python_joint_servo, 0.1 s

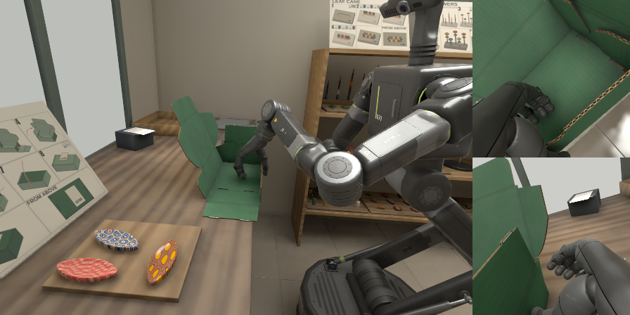R joints 23 13 -2 103 45 -53 35, 587 -136 844, 30 80 -52, 95 -26 15, 56, tips 17 10 124, 21 82 126, 4 82 125, -12 82 122, -28 85 109. L joints 64 19 -61 99 41 -96 53, 498 33 805, -23 5 -97, -96 16 23, 59, tips 15 -9 125, 20 -84 125, 4 -82 125, -13 -78 122, -28 -79 109. Torso joints 216. Base. Camera 506 849 1167, 6 -93 -35, -100 -8 4
right.servo_j([0.408, 0.223, -0.043, 1.791, 0.778, -0.925, 0.614])
right.gripper.move(0.056)
right.move_thumb(0.017, 0.010, 0.124)
right.move_index(0.021, 0.082, 0.126)
right.move_middle(0.004, 0.082, 0.125)
right.move_ring(-0.012, 0.082, 0.122)
right.move_little(-0.028, 0.085, 0.109)
left.servo_j([1.118, 0.335, -1.064, 1.728, 0.709, -1.673, 0.917])
left.gripper.move(0.059)
left.move_thumb(0.015, -0.009, 0.125)
left.move_index(0.020, -0.084, 0.125)
left.move_middle(0.004, -0.082, 0.125)
left.move_ring(-0.013, -0.078, 0.122)
left.move_little(-0.028, -0.079, 0.109)
torso.move(0.216)
base.move(0.000, 0.000, 0.000)

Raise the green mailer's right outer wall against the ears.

right.servo_j([0.328, 0.224, -0.087, 1.907, 0.592, -0.811, 0.638])
right.gripper.move(0.057)
right.move_thumb(0.016, 0.010, 0.124)
right.move_little(-0.027, 0.085, 0.109)
left.servo_j([1.106, 0.330, -1.076, 1.711, 0.722, -1.676, 0.909])
left.gripper.move(0.057)
left.move_thumb(0.015, -0.011, 0.125)
left.move_index(0.021, -0.082, 0.125)
left.move_little(-0.027, -0.079, 0.109)
torso.move(0.215)
base.move(0.000, 0.000, 0.001)
